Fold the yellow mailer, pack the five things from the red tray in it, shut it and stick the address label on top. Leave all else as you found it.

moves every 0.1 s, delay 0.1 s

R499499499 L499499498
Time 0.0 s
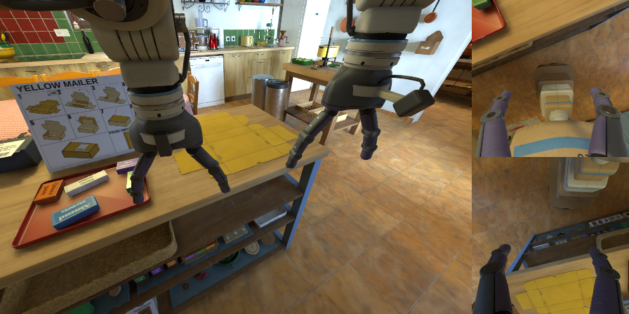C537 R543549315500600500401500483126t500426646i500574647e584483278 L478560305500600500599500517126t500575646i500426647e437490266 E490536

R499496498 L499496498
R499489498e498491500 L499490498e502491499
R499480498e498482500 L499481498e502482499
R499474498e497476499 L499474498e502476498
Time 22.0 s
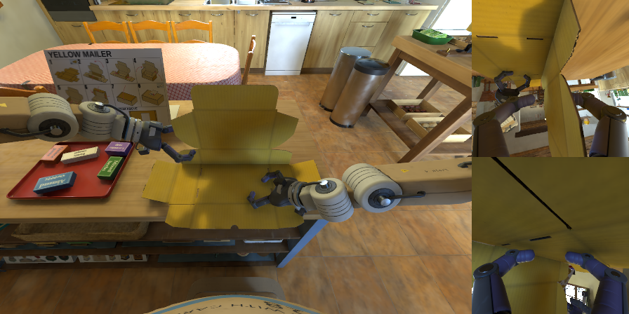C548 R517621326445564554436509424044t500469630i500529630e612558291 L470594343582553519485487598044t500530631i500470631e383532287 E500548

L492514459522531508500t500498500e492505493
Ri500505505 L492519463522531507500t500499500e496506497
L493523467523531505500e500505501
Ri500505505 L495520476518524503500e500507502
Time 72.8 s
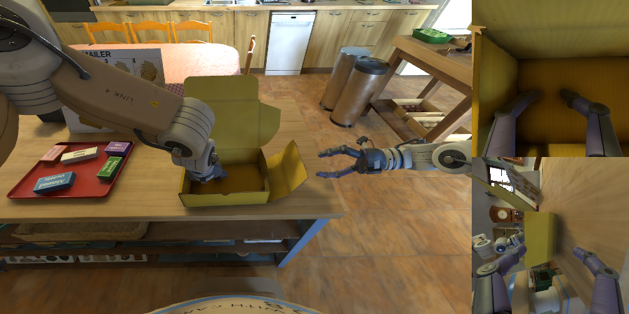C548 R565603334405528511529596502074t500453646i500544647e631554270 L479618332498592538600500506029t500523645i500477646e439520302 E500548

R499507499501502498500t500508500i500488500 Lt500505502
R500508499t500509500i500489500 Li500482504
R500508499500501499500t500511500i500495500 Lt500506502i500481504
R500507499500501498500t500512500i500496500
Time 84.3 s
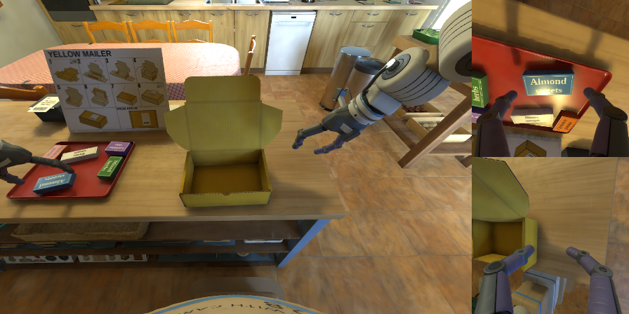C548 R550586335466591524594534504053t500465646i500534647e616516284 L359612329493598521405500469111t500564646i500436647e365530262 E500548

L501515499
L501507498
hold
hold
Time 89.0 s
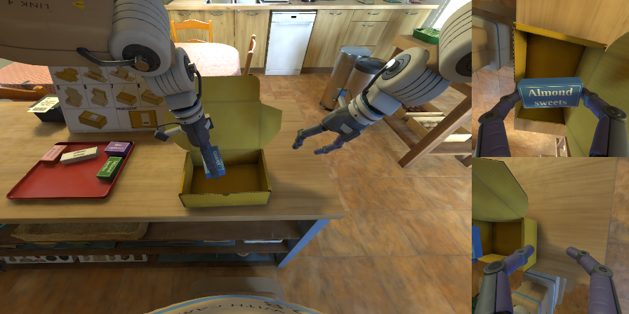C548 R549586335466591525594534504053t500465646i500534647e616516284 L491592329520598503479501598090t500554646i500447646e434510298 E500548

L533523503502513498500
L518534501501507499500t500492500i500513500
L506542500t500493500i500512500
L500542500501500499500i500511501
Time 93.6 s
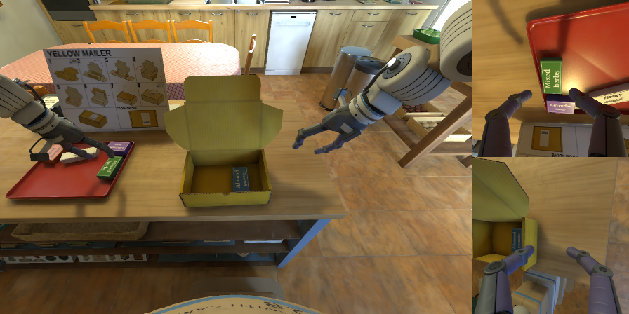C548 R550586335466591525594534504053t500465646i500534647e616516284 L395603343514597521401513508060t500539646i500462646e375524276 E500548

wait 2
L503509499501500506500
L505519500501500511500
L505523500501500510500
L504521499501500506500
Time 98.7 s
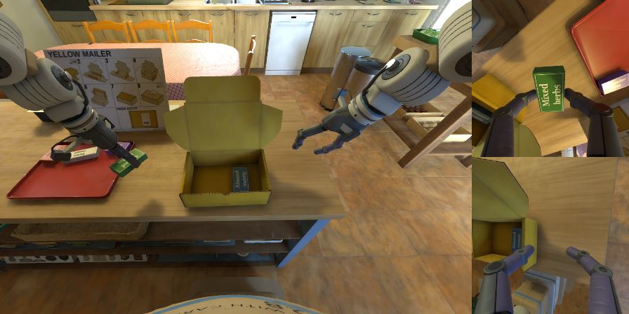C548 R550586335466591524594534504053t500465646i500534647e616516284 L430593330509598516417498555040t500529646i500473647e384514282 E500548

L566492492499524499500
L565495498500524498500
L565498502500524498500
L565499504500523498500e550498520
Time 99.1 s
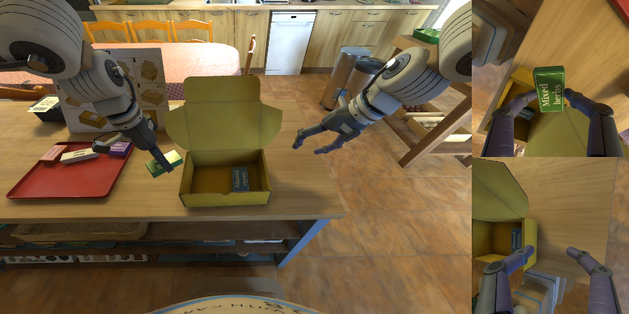C548 R549586335466591525594534504053t500465646i500534647e616516284 L460590327515598511444499583040t500529646i500473647e404509293 E500548

L566499504501523498500e553498516
L565498504501523497500e555500512
L565499504501523497500
L562501505501522498500
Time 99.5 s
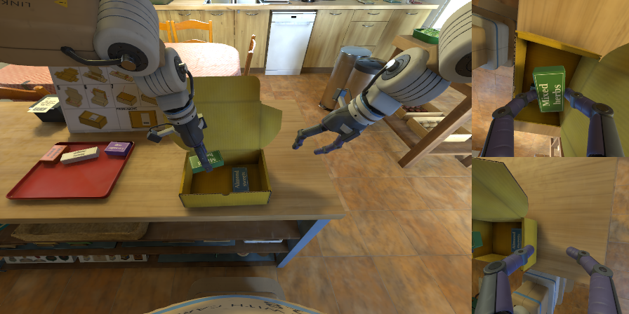C548 R549586335466591525594534504053t500465646i500534647e616516284 L488591329520598505474501597040t500529646i500473647e428509298 E500548

L551509504502519498500
L537519503502514498500
L518530501501507498500
L506538500501503499500
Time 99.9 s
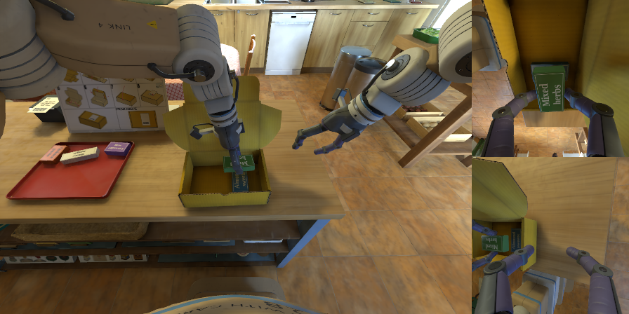C548 R549586335466591525594534504053t500465646i500534647e615516284 L504597330522598501495500600040t500529646i500473647e442513299 E500548

L500536500
L499529499
L498517499
L498508499
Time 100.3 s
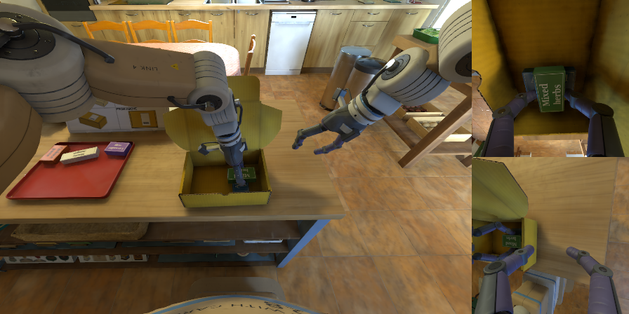C548 R549586335466591525594534504053t500465646i500534647e616516284 L505611331522597501496500600040t500529646i500473647e445523301 E500548

hold
Lt500494499i500510498
Lt500498500i500503500
Lt500501500i500499500
Lt500503500i500497500
Lt500505500i500495500
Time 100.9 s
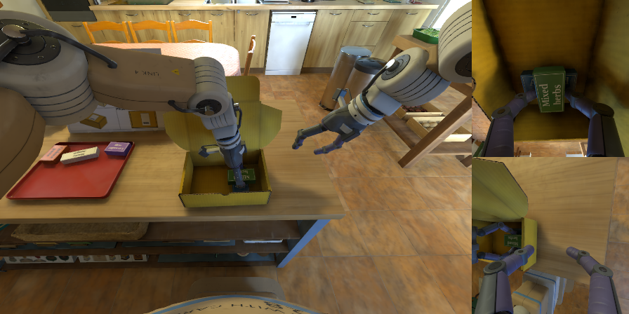C548 R549586335466591524594534504053t500465646i500534647e616516284 L505612331522597501496500600044t500531646i500471647e445524302 E500548

Lt500506500i500493500
Lt500503500i500495500
hold
L499495499
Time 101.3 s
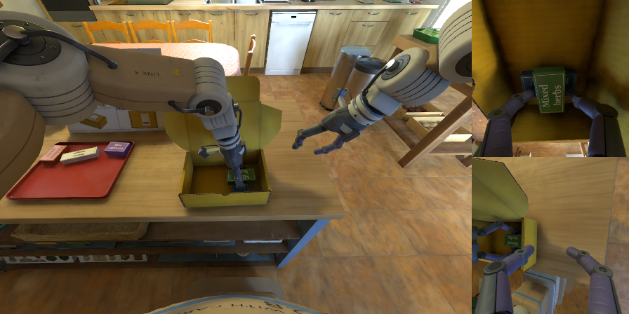C548 R549586335466591525594534504053t500465646i500534647e616516284 L505612331522597501496500600054t500536646i500465647e445524302 E500548

L499477499
L497458498500499500500t500506500i500494500
L491453497500497500500t500518500i500482500
L481459496500494500500t500529500i500472500
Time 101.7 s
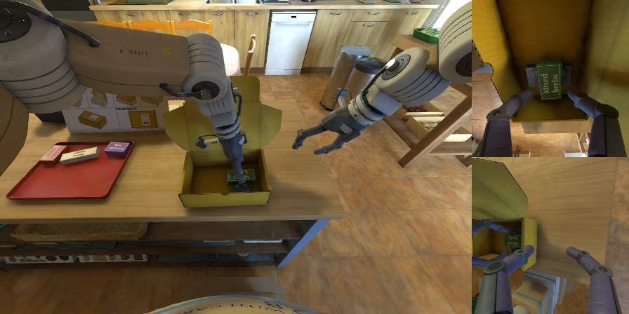C548 R549586335466591525594534504053t500465646i500534647e616516284 L504599331522597502494499600069t500543647i500458647e442515300 E500548

L466472496500488501500t500523500i500475500e470479495
L451483495501483502500t500513499
L440492493501478502500
L435497492501476502500
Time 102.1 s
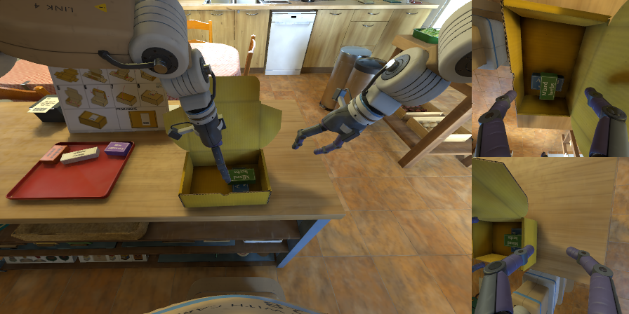C548 R549586335466591524594534504053t500465646i500534647e616516284 L489591330520598508476497597115t500566646i500434647e430509298 E500548

L433500492500476503500
L432500493501476503500e451499485
L433500494501476502500e454500482
L433500496501475502500e455503480
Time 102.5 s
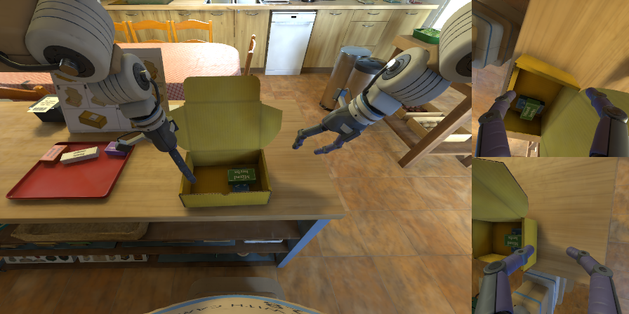C548 R550586335466591524594534504053t500465646i500534647e616516284 L458591327513598517441494580117t500567646i500433647e403508292 E500548

L433502502502475501500e458506479
L435505508503476500500
L437506515504476499500
L438507520505476499500
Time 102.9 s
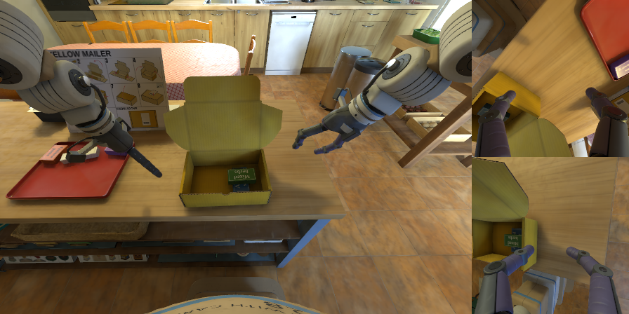C548 R550586335466591525594534504053t500465646i500534647e616516284 L434592330507597523419492558117t500567646i500433647e389511284 E500548

L438508522506476498500
L438509523506476498500
L438509523506476498500e483515487
L438508524506476498500e488512490
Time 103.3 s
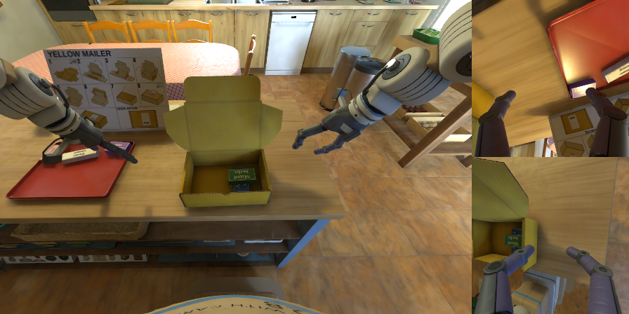C548 R550586335466591525594534504053t500465646i500534647e616516284 L409596339502595531404493527117t500567646i500433647e377518276 E500548

L438508524507476498500e491511493
L439508524507476498500
L439508524507476498500
L441508524507476498500
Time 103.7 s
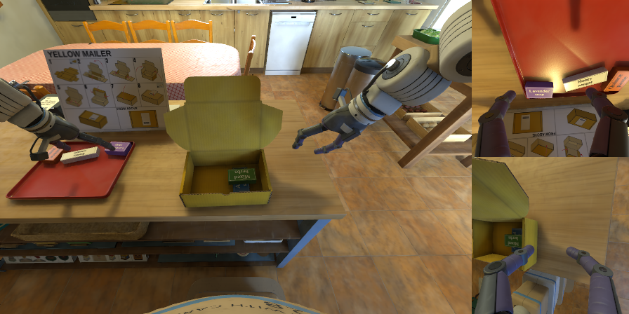C548 R550586335466591525594534504053t500465646i500534647e616516284 L380601351493592538401497488117t500567646i500433647e372524273 E500548

L452505519505481499500
L467502514504487500500
L484500508503493501500
L494499503502496501500
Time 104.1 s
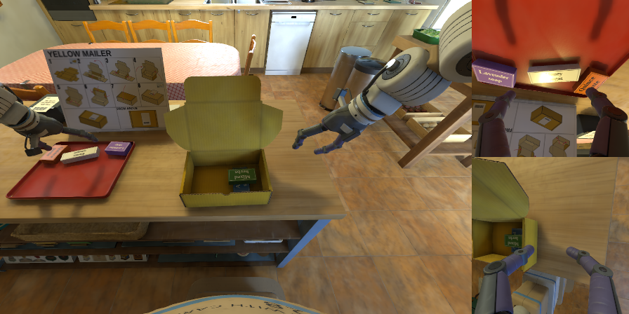C548 R550586335466591525594534504053t500465646i500534647e617516284 L364603357486590540405500468117t500567646i500433647e374528275 E500548

L499498501
hold
hold
hold
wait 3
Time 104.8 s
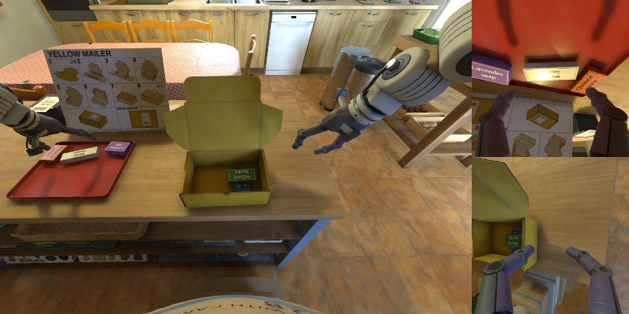C548 R550586335466591525594534504053t500465646i500534647e617516284 L363603358485590541406500466117t500567646i500433647e374528275 E500548

L502497499
hold
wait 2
L502511497
L503524495
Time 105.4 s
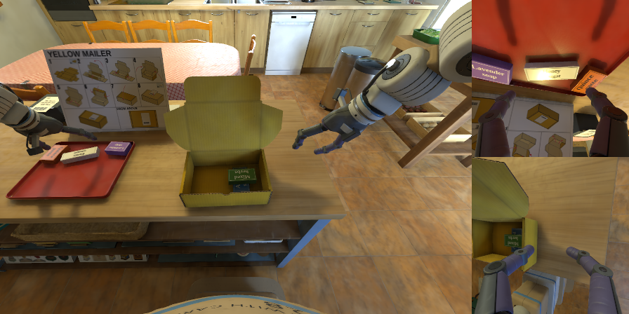C548 R550586335466591525594534504053t500465646i500534647e616516284 L364603358485590541406500466117t500567646i500433647e373528276 E500548

L502526495
L501518497
L501513498
L501511498
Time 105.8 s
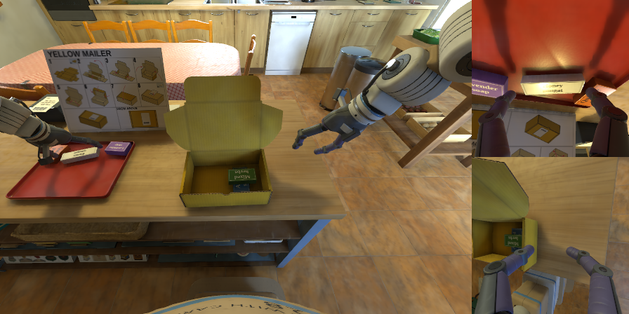C548 R550586335466591525594534504053t500465646i500534647e617516284 L364613357485590541406499466117t500567646i500433647e373533276 E500548

L501508499
L501504499
hold
hold
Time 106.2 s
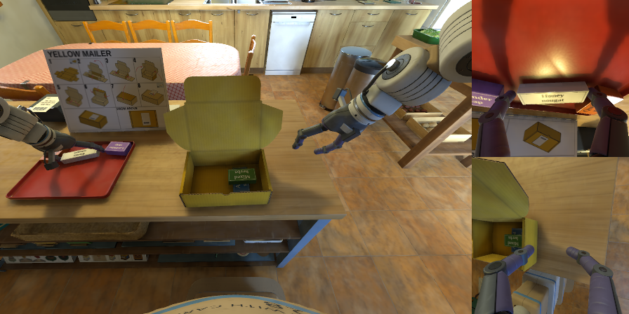C548 R550586335466591525594534504053t500465646i500534647e617516284 L364617357485590541406499466117t500567646i500433647e373534276 E500548

Lt500494500i500503499
hold
Lt500495500i500504500
Li500504500
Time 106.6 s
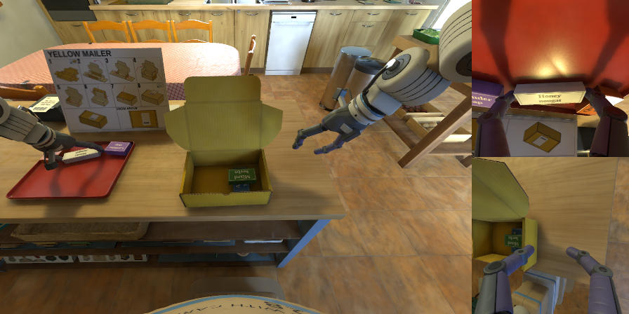C548 R550586335466591525594534504053t500465646i500534647e617516284 L364617357485590541406500466109t500562646i500437646e373534276 E500548

Lt500498501i500509501
Lt500484503i500529502
Lt500470501i500546498
Lt500469501
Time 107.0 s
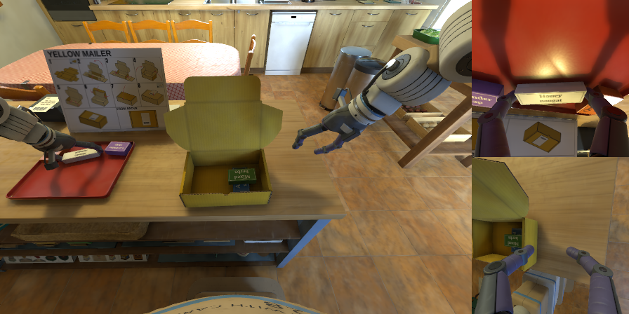C548 R550586335466591525594534504053t500465646i500534647e616516284 L364617357485590541406499466103t500561647i500441647e373534276 E500548

L501496499t500472500i500540498
L501485498t500476501i500535499e502491501
L502473498t500479501i500531500
L503466498t500482501i500526501
L503467498t500485501i500522501
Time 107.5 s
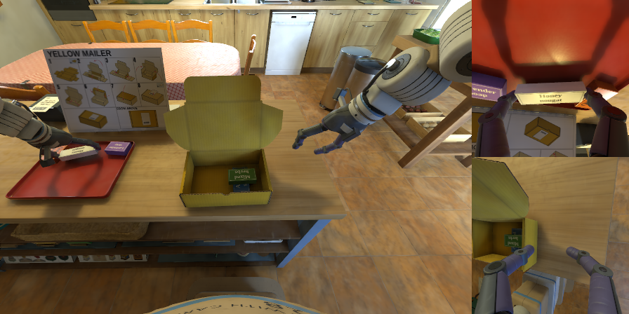C548 R550586335466591524594534504053t500465646i500534647e617516284 L364611356485590541406500466104t500561647i500441647e373531275 E500548

L502475498t500487501i500519501
L501485498t500488501i500517501
Lt500489501i500516501
L501497499t500490501i500515501
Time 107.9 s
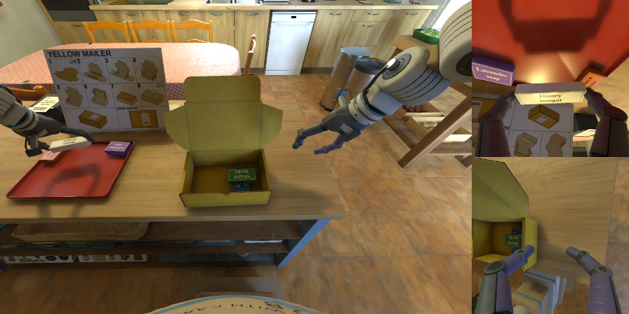C548 R550586335466591525594534504053t500465646i500534647e616516284 L365602356485590541406500466105t500561646i500440647e373527274 E500548

hold
hold
L527494488499510500500t500491501i500514501
L553490477498519500500
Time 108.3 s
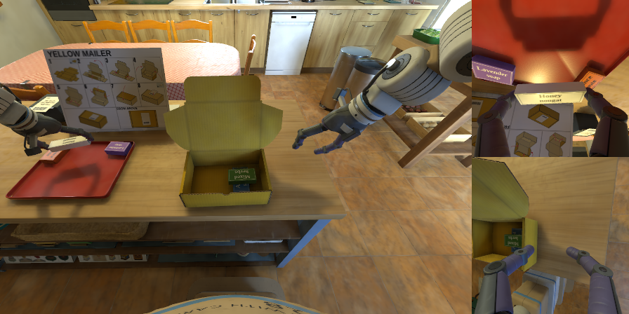C548 R550586335466591524594534504053t500465646i500534647e617516284 L368601355487590541404499471105t500561646i500440647e372526273 E500548

L566487471498524500500e494492488
L567488471498524500500t500492501i500513502e498491493
L566489471497524499500i500512502e501491498
L566488472497525499500t500493501e504492503
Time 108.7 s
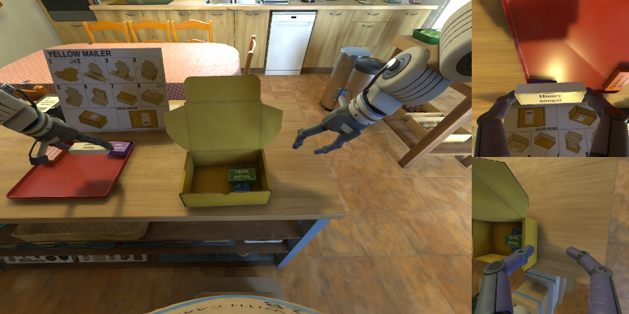C548 R550586335466591524594534504053t500465646i500534647e616516284 L395597344500591541400498504105t500561646i500439647e370523268 E500548

L566488471496525499500t500491501i500513501e508489508
L567489472497525499500t500489501i500517501e512487512
L568489472497525499500t500488501i500518501
L567489474497524499500t500489501i500517501
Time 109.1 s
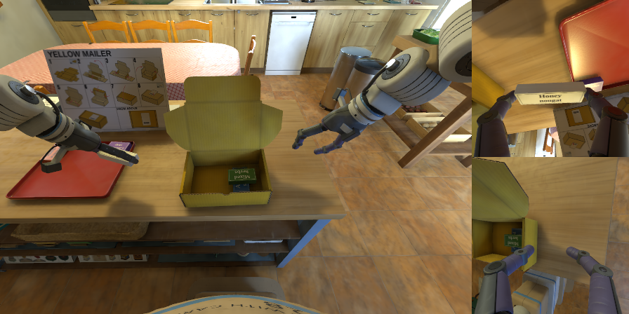C548 R550586335466591524594534504053t500465646i500534647e616516284 L423593332514593535408499538105t500561646i500440647e374518272 E500548

L569491480498525499500t500490501i500515501
L569493488500525498500t500492501i500514501
L570496495501525497500i500512502e536491530
L571498501502524497500t500493501i500511502
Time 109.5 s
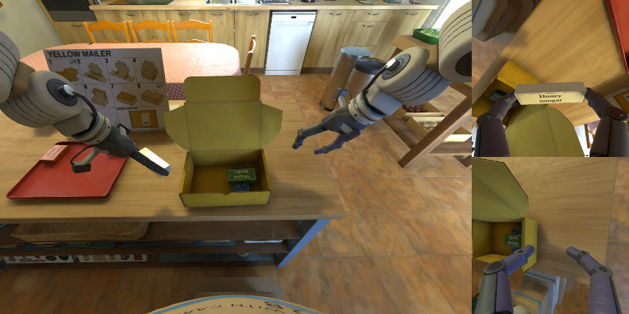C548 R550586335466591525594534504053t500465646i500534647e616516284 L451591327526592528426500567105t500561646i500440646e386514283 E500548

L570501504503523497500t500494501i500510501
L563505504503521496500t500493501i500511501
L550516503502517496500t500491501i500514501
L533527501502511497500
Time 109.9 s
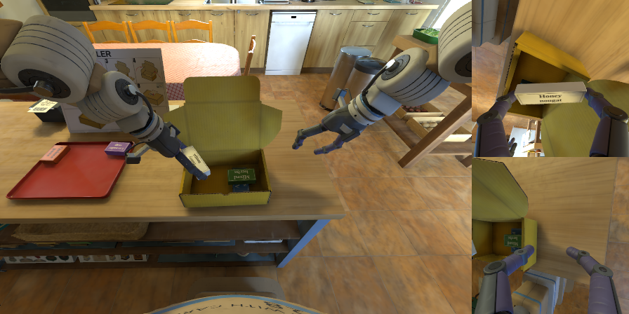C548 R549586335466591525594534504053t500465646i500534647e616516284 L476594329536591521449500586105t500562646i500440646e402516295 E500548

L516538500502506498500t500492501i500512501e512524513
L505544499t500493501
L499543499i500511502
L499534499t500494501i500510502
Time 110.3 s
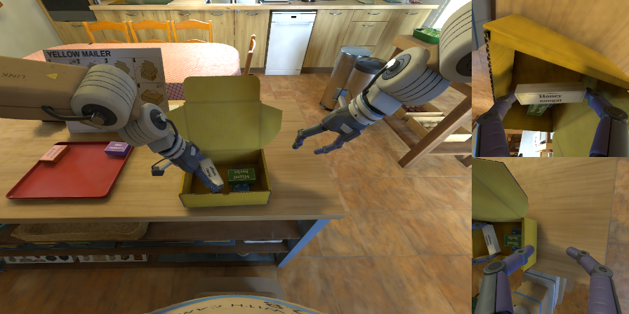C548 R549586335466591525594534504053t500465646i500534647e616516284 L481611329539590520454500589105t500562646i500440646e405526299 E500548

L499520499500500500500i500509502
L499510499t500492501i500512501
Lt500489501i500517501
Lt500491501i500514501
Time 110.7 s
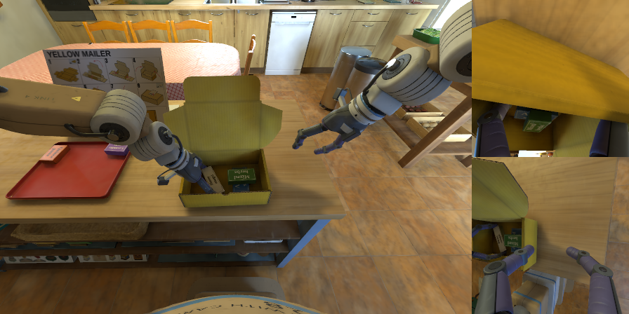C548 R549586335466591525594534504053t500465646i500534647e616516284 L481617329539590520454500589105t500562646i500440647e406530300 E500548

Lt500497501i500504501
Lt500501500i500498500
Lt500503500i500496500
Lt500505500i500495500
Lt500506500i500495500
Lt500503500
hold
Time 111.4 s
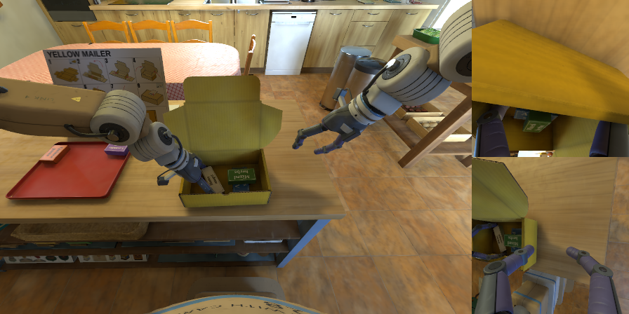C548 R549586335466591525594534504053t500465646i500534647e616516284 L481617329539590520454500589119t500568646i500433646e406530300 E500548

L500495499
L500477499
L499457499
L496447498500499500500e496466490
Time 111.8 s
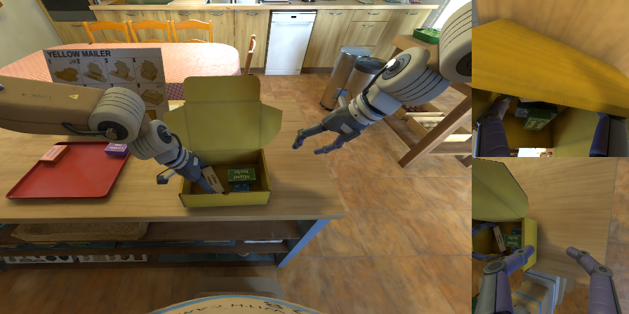C548 R549586335466591524594534504053t500465646i500534647e616516284 L481611329539590521454500589119t500568646i500432647e405525299 E500548

L492450498500498500500t500493500i500506500e493466487
L479459497499494501500t500487500i500512500e486475485
L464471495498490501500i500512500e476486482
L448485494498486502500t500493500i500505500e464493477
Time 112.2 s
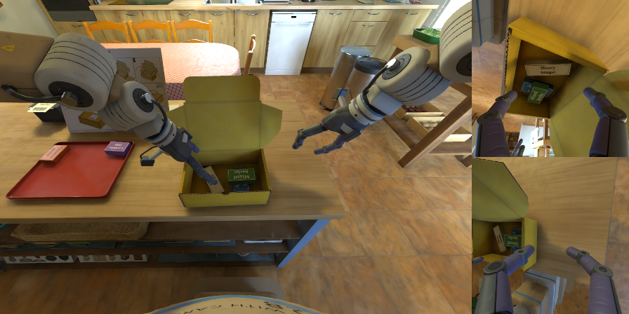C548 R549586335466591524594534504053t500465646i500534647e616516284 L477594329538590522450500587106t500561646i500438647e401515294 E500548

L438494494498483502500t500500501e460499473
L434500497499481502500t500499502i500514501e460506472
L435503504499480501500t500501500i500503500e466508473
L438506516499480501500t500499499i500502500
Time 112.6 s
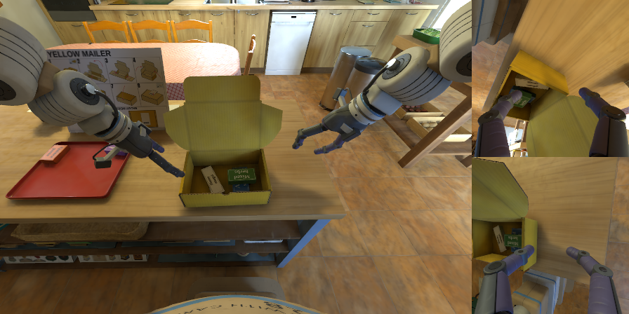C548 R550586335466591524594534504053t500465646i500534647e616516284 L450591328529591529429500571089t500556647i500450647e382515280 E500548

L442508526500480501500t500499499i500495500
L445510534501480501500
L448511538501480501500
L448512541501480500500
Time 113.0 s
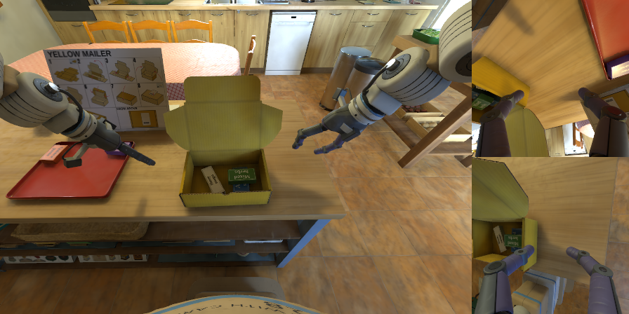C548 R550586335466591525594534504053t500465646i500534647e616516284 L426595340520591536412500548091t500555646i500447647e376521276 E500548

L449512541502480500500
L447512542503480501500e507507511
L450511539503481501500
L461508532502484501500
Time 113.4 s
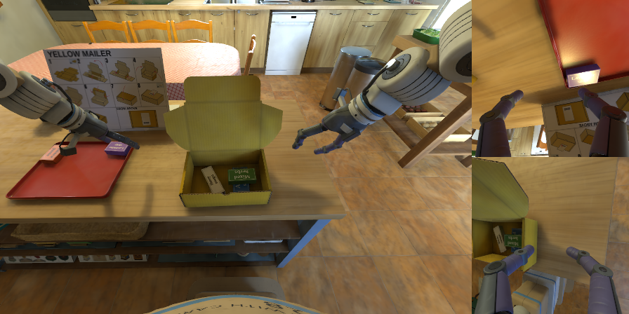C548 R550586335466591525594534504053t500465646i500534647e616516284 L404600357510591541402500522091t500555646i500446647e378524279 E500548

L472506523502488501500
L485502513502494501500
L494500505501497501500
hold
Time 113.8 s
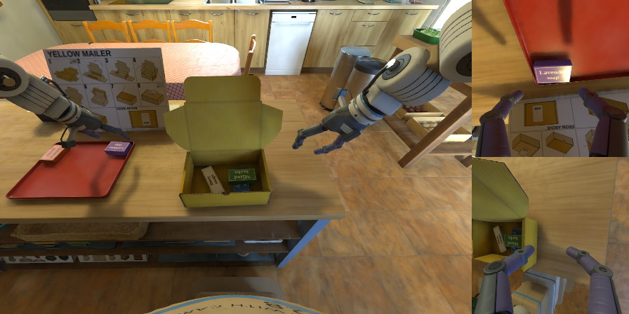C548 R550586335466591525594534504053t500465646i500534647e616516284 L394603365504590543400500508091t500555646i500446647e380526283 E500548

hold
hold
L500511499501499500500
L498522499501498500500
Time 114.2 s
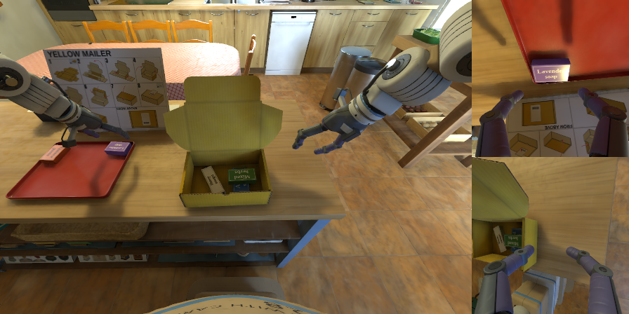C548 R550586335466591525594534504053t500465646i500534647e616516284 L394603366503590544400500507091t500555646i500446647e380527283 E500548

L498525499
L499519499500499500500
L501512499
L500504499
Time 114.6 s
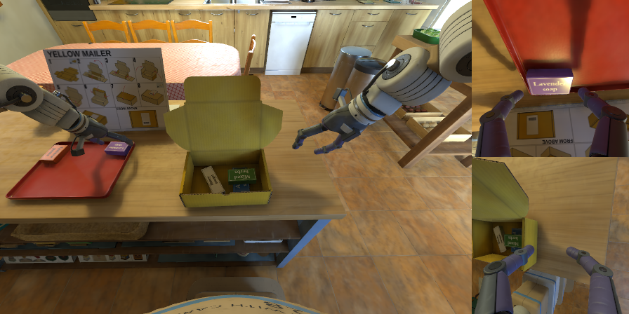C548 R550586335466591524594534504053t500465646i500534647e617516284 L393613366502590544400500505091t500555646i500446647e380532284 E500548

L496500499
L491499499
L489499499
L488498499
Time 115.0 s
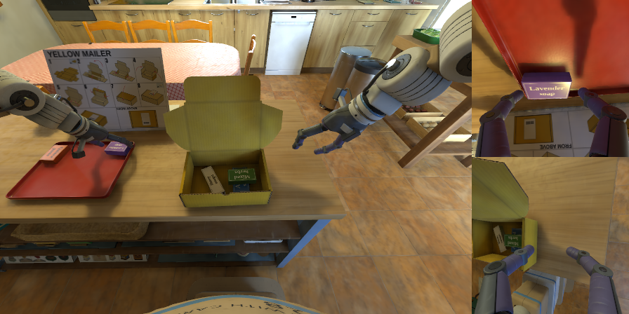C548 R550586335466591525594534504053t500465646i500534647e616516284 L390614366502590544400500505092t500555646i500446647e380533284 E500548

L488498499
L489498499
L493501499
L498503499
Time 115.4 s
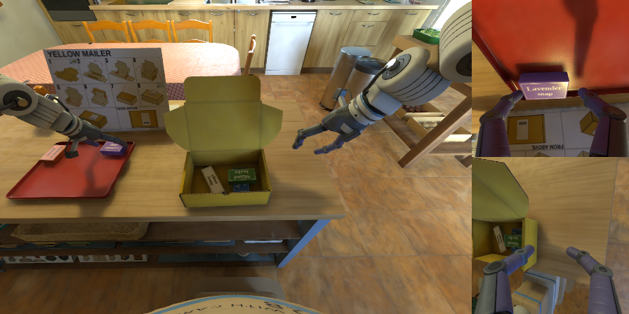C548 R550586335466591525594534504053t500465646i500534647e616516284 L385614366502590544400500505092t500555646i500446647e379533283 E500548

L501505499
L501504499
L501502498
hold
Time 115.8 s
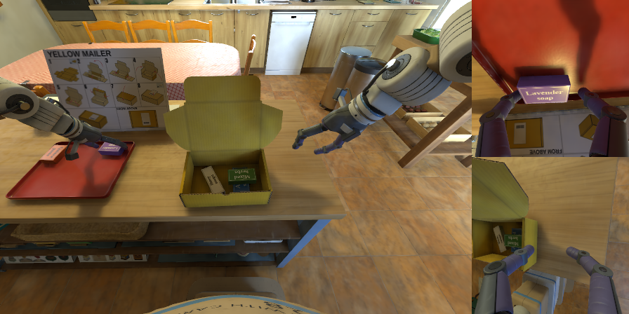C548 R550586335466591525594534504053t500465646i500534647e616516284 L385616366502590544400500505092t500555646i500446647e379534283 E500548

hold
Lt500493500i500504500
Lt500488500i500510500
Li500510500
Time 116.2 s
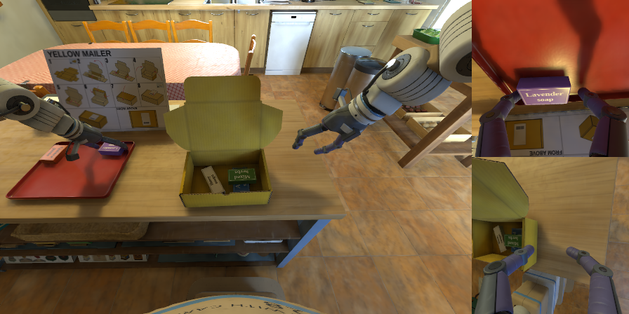C548 R550586335466591525594534504053t500465646i500534647e616516284 L385617366502590544400500505089t500553646i500447647e379534283 E500548

Lt500502500i500502500
Lt500492499i500517498
L501498499t500478496i500535493
Lt500467492i500546485
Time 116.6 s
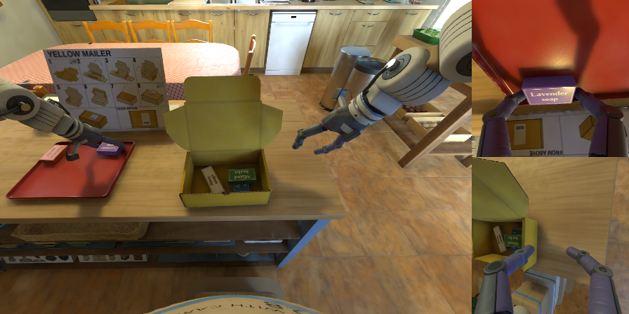C548 R550586335466591525594534504053t500465646i500534647e616516284 L385617366502590544400500505070t500544646i500458647e379534283 E500548

Lt500471494i500541489
L501496499t500473495i500536491
L502485499t500481497i500526495
L504472499t500486499i500519498
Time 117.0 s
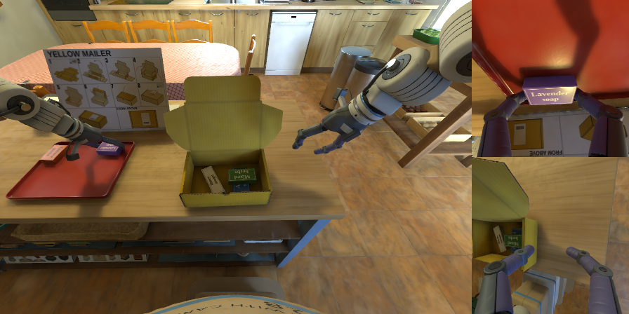C548 R550586335466591524594534504053t500465646i500534647e617516284 L385616366502590544400500505068t500543646i500458647e379533283 E500548

L505465498t500490499i500514498e503482500
L506466498t500492500i500511499e505481501
L504476499t500492500i500510499
L502487499i500511499
